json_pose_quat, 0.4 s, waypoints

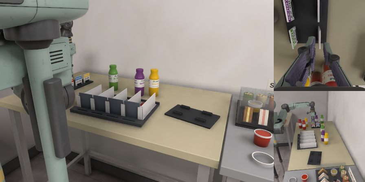R 637 315 953, -1 0 -100, -2 -100 0, 16. Base. Camera -177 -479 1241, 84 41 -34, 44 -90 1
{"arm": {"position": [0.637, 0.315, 0.953], "rotation": [0.002, 1.000, -0.011, -0.003], "gripper": 0.016}, "base": [0.000, 0.000, 0.000]}

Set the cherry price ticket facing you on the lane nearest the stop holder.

{"arm": {"position": [0.638, 0.317, 0.908], "rotation": [-0.001, 1.000, -0.010, 0.000]}}
